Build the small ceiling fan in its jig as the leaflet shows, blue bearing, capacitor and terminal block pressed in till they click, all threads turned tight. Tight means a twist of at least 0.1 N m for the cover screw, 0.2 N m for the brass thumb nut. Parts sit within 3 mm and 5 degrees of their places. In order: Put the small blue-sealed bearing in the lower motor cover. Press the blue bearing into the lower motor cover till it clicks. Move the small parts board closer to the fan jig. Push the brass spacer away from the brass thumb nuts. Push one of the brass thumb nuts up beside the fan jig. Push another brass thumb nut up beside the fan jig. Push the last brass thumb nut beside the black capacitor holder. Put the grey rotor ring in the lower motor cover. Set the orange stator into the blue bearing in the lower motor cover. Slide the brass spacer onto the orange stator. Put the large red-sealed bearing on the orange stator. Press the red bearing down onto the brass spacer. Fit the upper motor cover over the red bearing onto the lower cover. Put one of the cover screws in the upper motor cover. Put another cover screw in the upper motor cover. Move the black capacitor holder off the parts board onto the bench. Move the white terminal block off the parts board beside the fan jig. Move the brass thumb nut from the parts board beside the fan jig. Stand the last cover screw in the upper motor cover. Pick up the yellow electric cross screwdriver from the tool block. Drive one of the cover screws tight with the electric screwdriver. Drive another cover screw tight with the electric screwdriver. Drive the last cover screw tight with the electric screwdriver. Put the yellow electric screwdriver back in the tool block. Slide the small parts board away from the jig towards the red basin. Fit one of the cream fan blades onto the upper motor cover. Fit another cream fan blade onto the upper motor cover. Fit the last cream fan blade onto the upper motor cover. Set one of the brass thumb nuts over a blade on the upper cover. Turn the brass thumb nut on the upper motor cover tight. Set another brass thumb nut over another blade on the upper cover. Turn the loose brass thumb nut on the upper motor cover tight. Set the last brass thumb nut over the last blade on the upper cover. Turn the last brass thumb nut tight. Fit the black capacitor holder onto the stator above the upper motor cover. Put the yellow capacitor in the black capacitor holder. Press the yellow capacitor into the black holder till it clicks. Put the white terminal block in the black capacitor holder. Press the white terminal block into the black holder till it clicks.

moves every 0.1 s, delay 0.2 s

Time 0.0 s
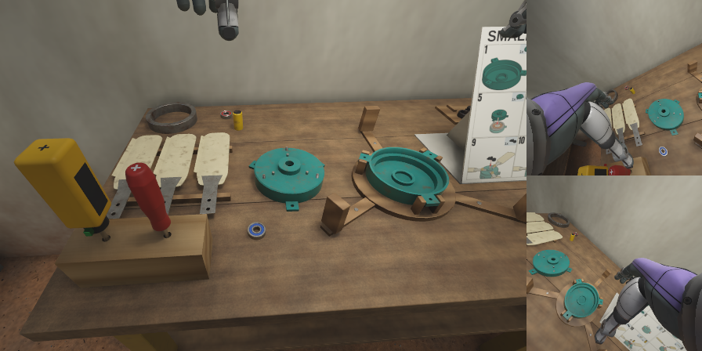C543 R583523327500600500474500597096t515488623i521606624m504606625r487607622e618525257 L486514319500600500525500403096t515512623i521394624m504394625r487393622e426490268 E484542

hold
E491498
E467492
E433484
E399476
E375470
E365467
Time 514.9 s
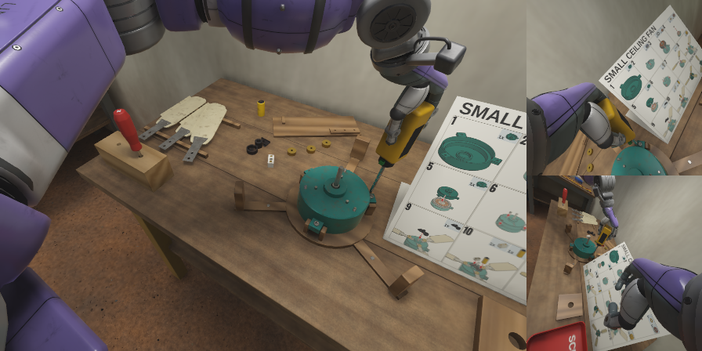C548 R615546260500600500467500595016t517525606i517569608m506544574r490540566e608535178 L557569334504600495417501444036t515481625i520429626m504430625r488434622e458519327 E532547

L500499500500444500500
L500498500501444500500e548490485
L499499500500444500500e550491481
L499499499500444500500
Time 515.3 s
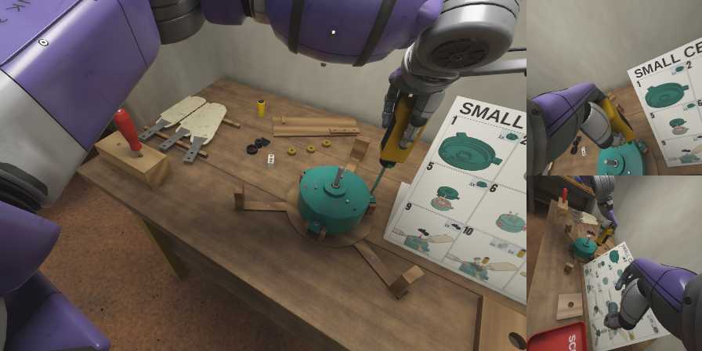C548 R615546260500600500468500595016t517525606i517569608m506544574r490540566e608535178 L557569334507600499478501402036t515481625i520429626m504430625r488434622e471514324 E532547

L499498499500451501500
L499500498500462501500e535506483
L499500499500477501500
L499499499
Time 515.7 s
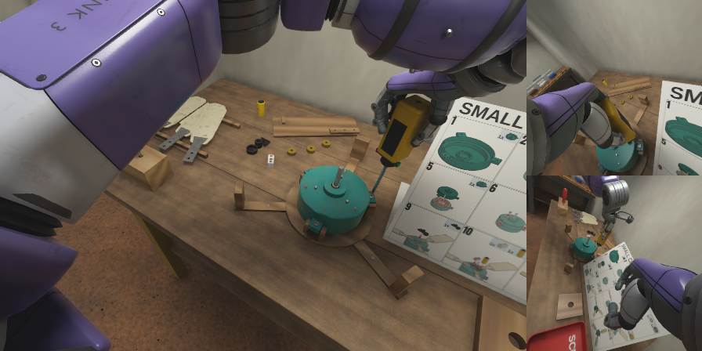C548 R615546260500600500468500595016t517525606i517569608m506544574r490540566e608535178 L556568334506600504549501413036t515481625i520429626m504430625r488434622e489514316 E532547

hold
hold
hold
hold
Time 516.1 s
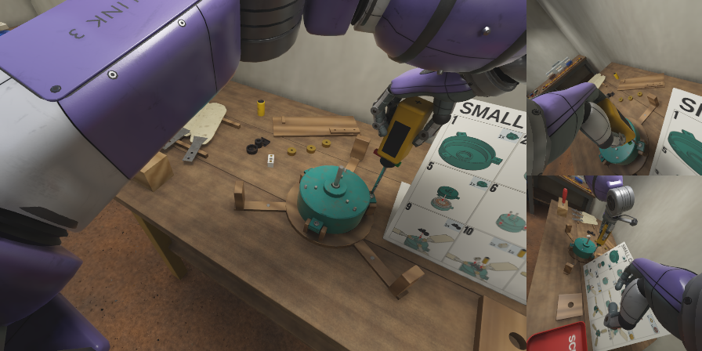C548 R615545260500600500467500595016t517525606i517569608m506544574r490540566e608535178 L556568334505600505560501420036t515481625i520429626m504430625r488434622e494514313 E532547

hold
L501501501
L502503501
L502505501
L501506500499502500500
L500504499499513500500
L500502499500526500500
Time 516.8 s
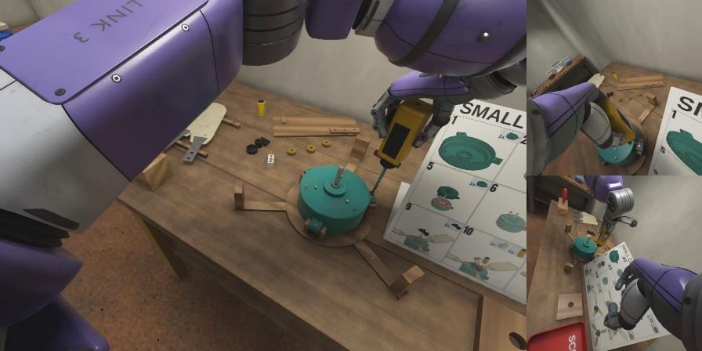C548 R615545260500600500467500595016t517525606i517569608m506544574r490540566e608535178 L557570335505600505560501420036t515481625i520429626m504430625r488434622e495515313 E532547

L500502500500540500500e467492516
L501502500500550500500
L500502499500554499500e450497519
L500502499499556499500
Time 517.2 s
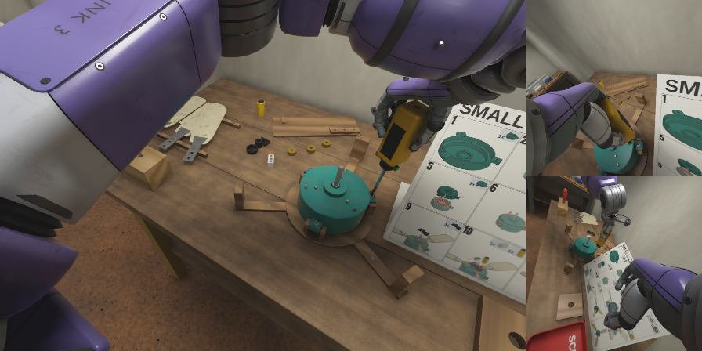C548 R615546260500600500467500595016t517525606i517569608m506544574r490540566e608535178 L557571334506600503529501404036t515481625i520429626m504430625r488434622e487514317 E532547

L499502499499556500500e451507514
L500502499500556500500
L499503499500553499500
L499502499499549499500e475514506
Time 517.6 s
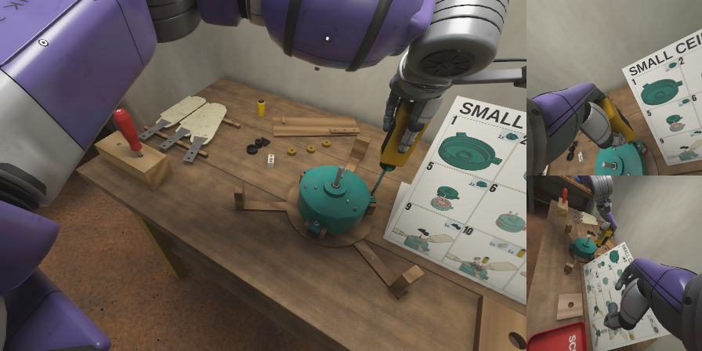C548 R615546260500600500467500595016t517525606i517569608m506544574r490540566e608535178 L557571334507600497454501411036t515481625i520429626m504430625r488434622e468514325 E532547

L499502500499546499500
L500502500500544499500
L500502500500543499500
L499502500499545500500
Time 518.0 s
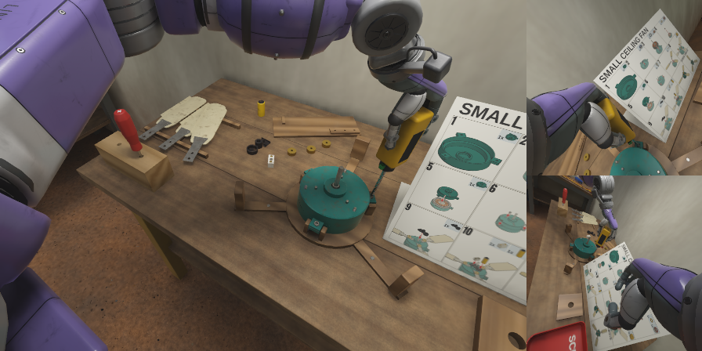C548 R615546260500600500468500595016t517525606i517569608m506544574r490540566e608535178 L557571333504600494407502464036t515481625i520429626m504430625r488434622e457520327 E532547

L499502500499548500500
L500502500499550500500
L500502499500552500500
L499502499499549500500
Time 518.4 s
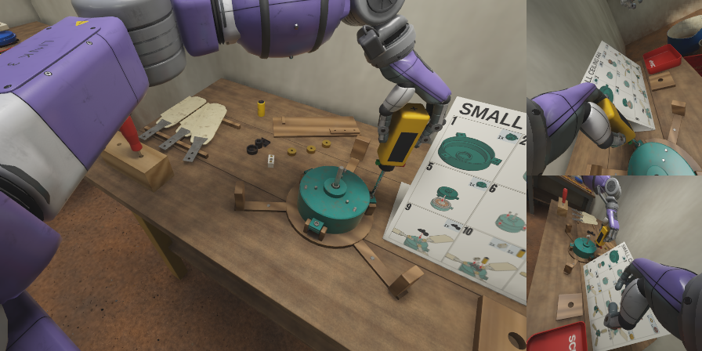C548 R615546260500600500468500595016t517525606i517569608m506544574r490540566e608535178 L556571333500600493404502527036t515481625i520429626m504430625r488434622e463529328 E532547

L499502499499541500500
L499502499499526500500
L500502498500512500500
L500502499500503501500
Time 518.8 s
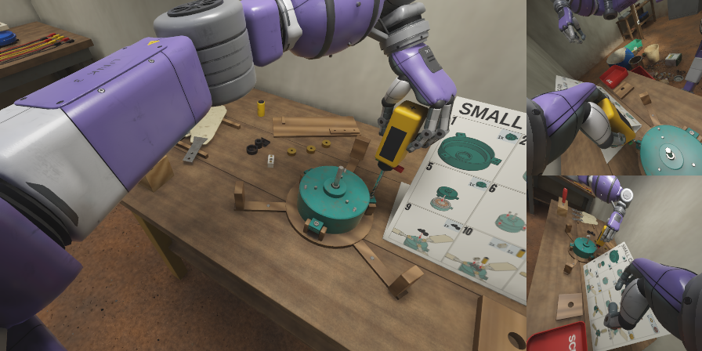C548 R615546260500600500468500595016t517525606i517569608m506544574r490540566e608535178 L556571333496600494441503581036t515481625i520429626m504430625r488434622e485532321 E532547

hold
L500502500
hold
L500499500
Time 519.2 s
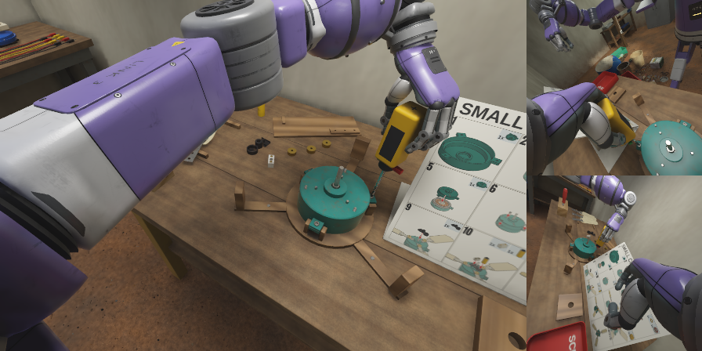C548 R615546260500600500467500595016t517525606i517569608m506544574r490540566e608535178 L556571333496600495451503587036t515481625i520429626m504430625r488434622e490531319 E532547

L500494499
L500492499500490500500
L501492499500477500500e462499516
L499496501499462500500e447500521
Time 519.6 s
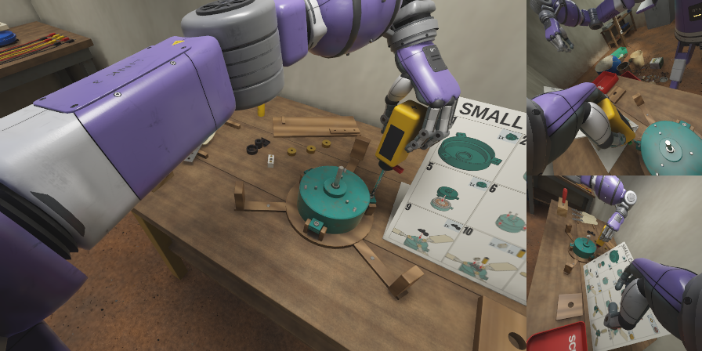C548 R615546260500600500468500595016t517525606i517569608m506544574r490540566e608535178 L556570333495600494450503586036t515481625i520429626m504430625r488434622e490531318 E532547

L500497500499451500500i501516496m500507498e440498518
L500498500499447500500
L501498499499447499500e456484507
L501499499499450499500
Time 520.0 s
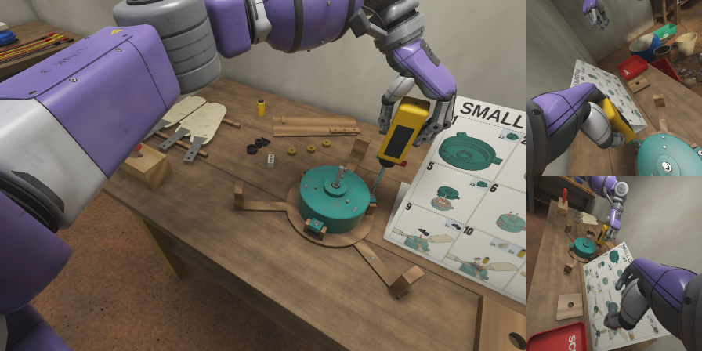C548 R615545260500600500467500595016t517525606i517569608m506544574r490540566e608535178 L556569333498600493411502545036t515481625i521429626m504430625r488434622e472530326 E532547

L501498500500453499500
L501498500500455500500t502474494i499515496
L501498500500455500500e503485498
L502498500500454500500
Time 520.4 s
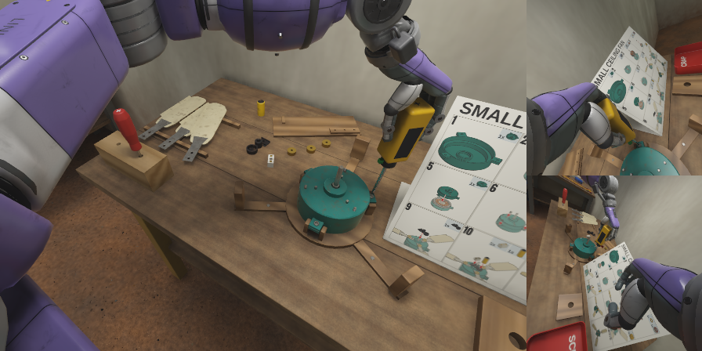C548 R615545260500600500468500595016t517525606i517569608m506544574r490540566e608535178 L557569333503600493403502478036t515481625i522429626m504429626r488434622e457522327 E532547

L502499501500452500500t502475494
L501499502500447500500i499514496
L500499502500445500500e541489490
L500498501500444500500
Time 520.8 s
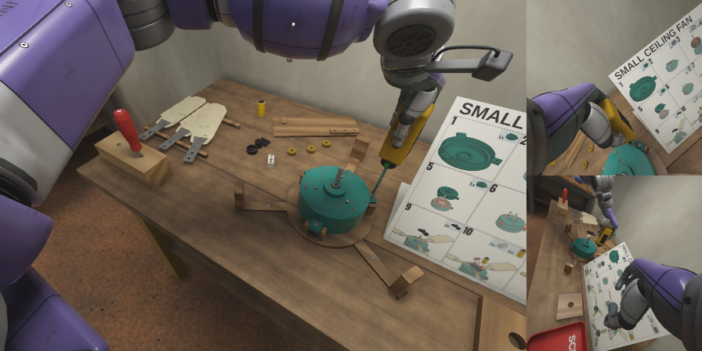C548 R615546260500600500467500595016t517525606i517569608m506544574r490540566e608535178 L557569333507600496438501422037t515481625i522429626m504429625r488434622e462517326 E532547

L500498501500445501500t502474493i499515496e552490481
L499499501500444501500e551493478
L499499500500448501500t502472493
L499500499499458501500t502472492i499516496
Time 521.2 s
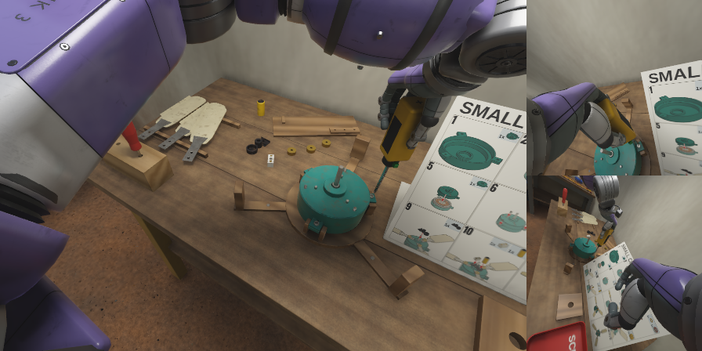C548 R615545260500600500468500595016t517525606i517569608m506544574r490540566e608535178 L557568334508600502512501401037t515481625i521429626m504429625r488434622e479513321 E532547

L499500499499473501500t502471492m500508498
L499499499500488501500t502472493
hold
hold
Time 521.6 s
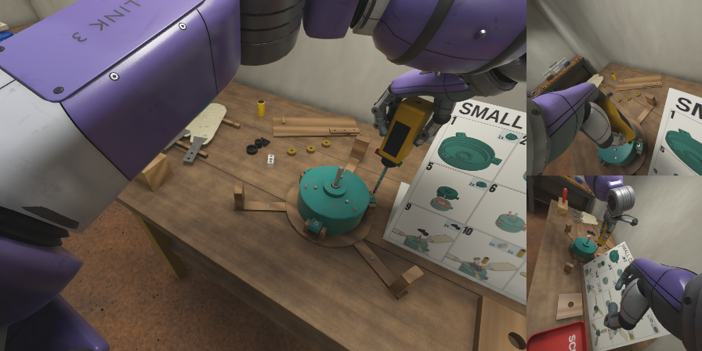C548 R615546260500600500467500595016t517525606i517569608m506544574r490540566e608535178 L557569335505600505560501420036t516481625i521429626m504429626r488434622e494515313 E532547

Lt501474493i500516496m500507498
Lt501476494i500515496
Li500514496
Lt501477494
hold
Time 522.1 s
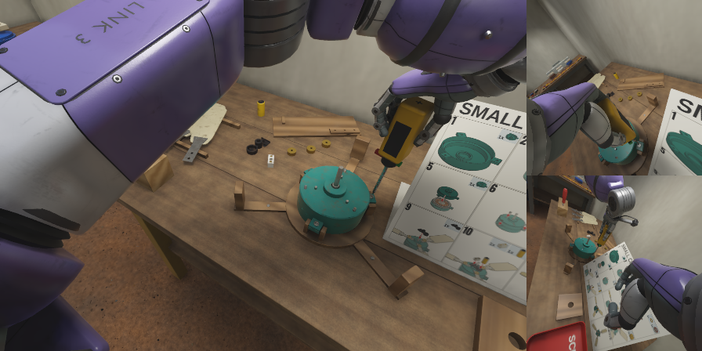C548 R615546260500600500467500595016t517525606i517569608m506544574r490540566e608535178 L557569334505600505560501420037t516481625i522429626m504429626r488434622e495515313 E532547

hold
Lt501472492i499516495m500508497
L499502500t502470491i499517495
L498505499t502469491
L498506499t502468490i499518495m500509497r501504499
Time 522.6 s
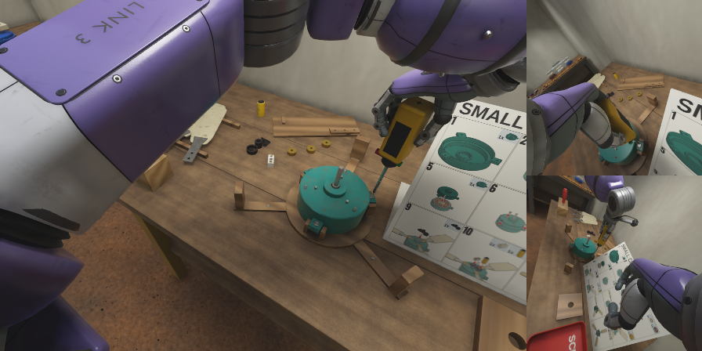C548 R615546260500600500468500595016t517525606i517569608m506544574r490540566e608535178 L557569334505600505560501420037t515481625i522429625m504430626r488434622e495515313 E532547

L499506499500502500500i499519495
L500504500500513500500e489495505
L500503500500527500500t501470491i499518495r500503499e478492511
L500503501500541500500
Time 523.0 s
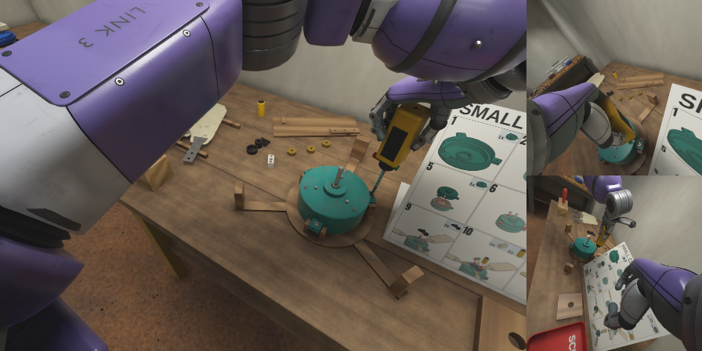C548 R615546260500600500468500595016t517525606i517569608m506544574r490540566e608535178 L556571334505600505559501419036t516480625i521429625m503430625r488434622e495516313 E532547

L500503501499551500500t501472492i499517495m500508498e456494519
L500503500499555500500
L500503499499556500500
L500503499500557500500e451508514
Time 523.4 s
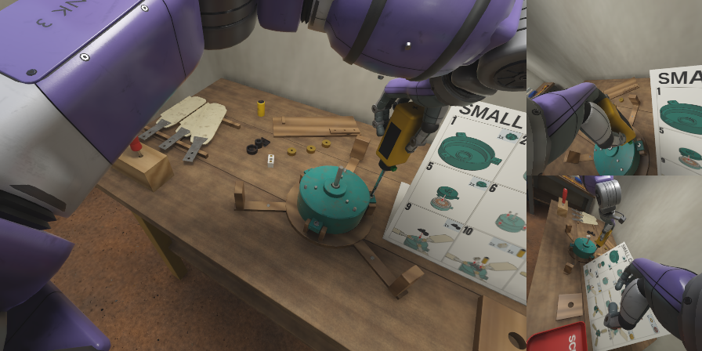C548 R615546260500600500467500595016t517525606i517569608m506544574r490540566e608535178 L557571334507600502511501401036t516480624i521429626m503430625r488434622e482513320 E532547

L500503500500556500500
L500503499500552500500
L500503500500549500500e477515506
L500503500499548500500
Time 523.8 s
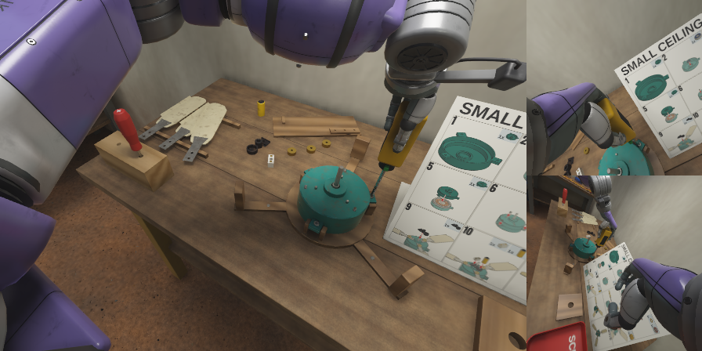C548 R615545260500600500467500595016t517525606i517569608m506544574r490540566e608535178 L557571334506600497437501422036t516480624i521429625m503430625r488434622e464515326 E532547

L499503500499547500500t500471492
L500503500499545499500
L500503500500547500500
L500503499500548500500
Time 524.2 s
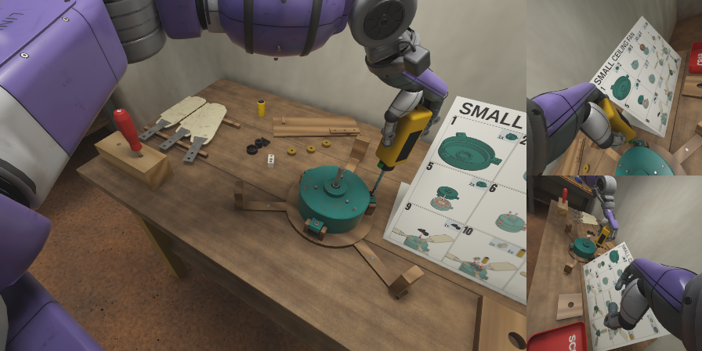C548 R615546260500600500468500595016t517525606i517569608m506544574r490540566e608535178 L557571334502600494402501479036t516480624i520429625m503430625r488434622e458522328 E532547

L500503499499552500500
L500503499499554500500
L500503498499550500500
L500503498500540500500
